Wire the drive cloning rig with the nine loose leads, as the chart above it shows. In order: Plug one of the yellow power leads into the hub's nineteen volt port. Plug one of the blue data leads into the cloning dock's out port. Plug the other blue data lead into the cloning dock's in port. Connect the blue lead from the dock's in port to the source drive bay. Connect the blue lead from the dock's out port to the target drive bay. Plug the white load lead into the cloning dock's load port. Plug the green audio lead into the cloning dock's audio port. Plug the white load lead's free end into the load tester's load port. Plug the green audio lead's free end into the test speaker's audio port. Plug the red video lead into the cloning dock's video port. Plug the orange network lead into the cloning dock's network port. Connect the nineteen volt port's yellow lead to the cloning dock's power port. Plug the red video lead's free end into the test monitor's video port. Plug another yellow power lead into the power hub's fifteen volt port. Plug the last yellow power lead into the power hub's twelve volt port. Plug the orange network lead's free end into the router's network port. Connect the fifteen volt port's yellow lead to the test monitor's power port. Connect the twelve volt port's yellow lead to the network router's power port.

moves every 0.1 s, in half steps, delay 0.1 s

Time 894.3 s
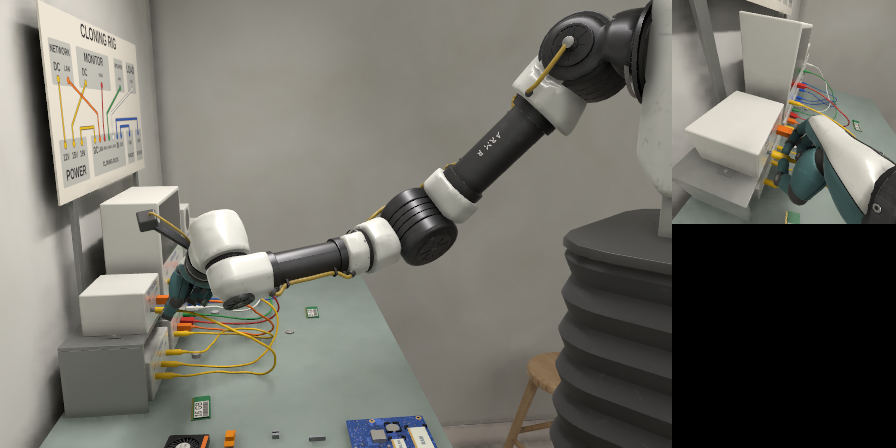C512 R432583459451587503490491599000t517535606i519555608m506545563r489543556l478541551e536545456

hold
R497494497500500504500
hold
hold
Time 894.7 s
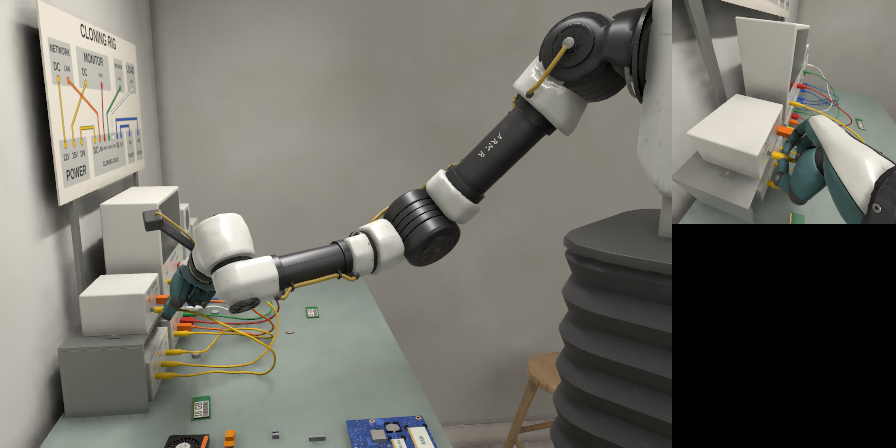C512 R432582459447585502490491599000t517535606i519555608m506545563r489543556l478541551e537545457

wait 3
R498494499
R498494499499502502500t502512494i502489493m500500501l500500501
R496494498499506502500t503519489i504483488
R493494495500508504500t504522485i504479484
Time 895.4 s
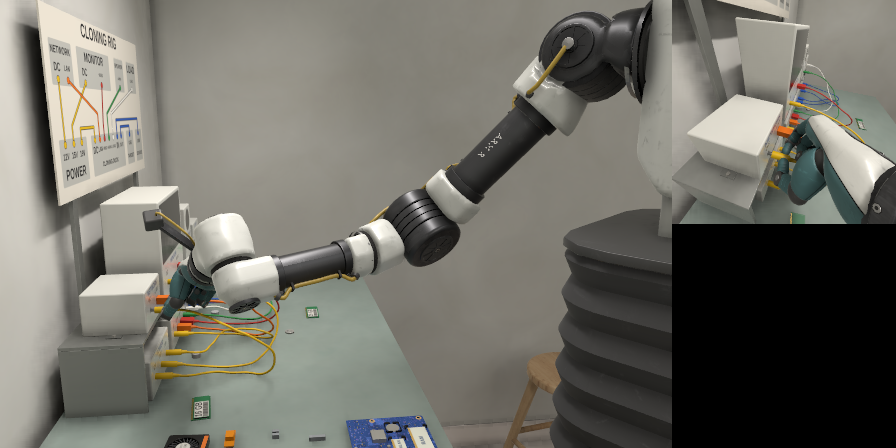C512 R432582459446584503491491599000t517535606i519555608m506545563r489543556l478541551e537545457

R492494492500510504500t505523485i503478483
R492494494500512504500l501500500
R491494496500512504500m500500499
R490494498500510504500
